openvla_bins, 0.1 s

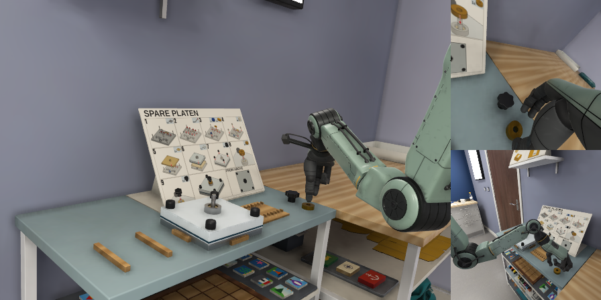R 259 130 1166, -9 97 21, 32 -18 93, 51, tips 19 21 148, 31 91 150, 8 91 149, -13 49 79. Base. Camera 377, 9 -98 -19

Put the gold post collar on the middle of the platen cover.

128 129 128 129 128 128 112 128 128 128 128 128 128 128 128 128 128 128 128 128 128 128
